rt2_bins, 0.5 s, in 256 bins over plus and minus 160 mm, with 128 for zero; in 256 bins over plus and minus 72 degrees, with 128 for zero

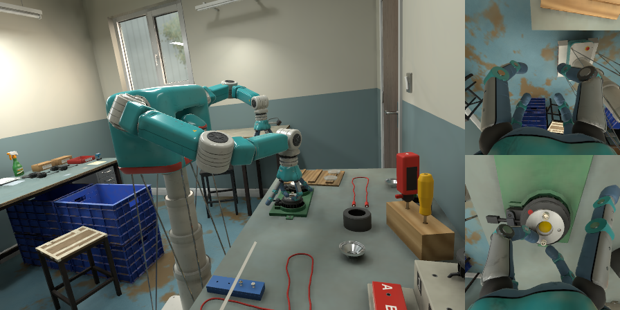R 483 -89 54, -5 1 -100, 69 -72 -5, 19, tips 0 -16 111, 94 0 111, 0 16 111, -94 0 111. L 310 401 151, -1 0 -100, 65 -76 -1, 64, tips 0 39 123, 39 0 123, 0 -38 123, -39 0 123. Base. Camera 605 -1033 453, -31 93 -23, 95 28 -13

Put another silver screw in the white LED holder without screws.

0 128 128 149 128 128 128 215 128 128 128 127 128 129 128 128 128 129 128 129 128 128 128 128 128 128 125 128 128 128 128 128 128 128 128 128 128 128 128 128 128 128
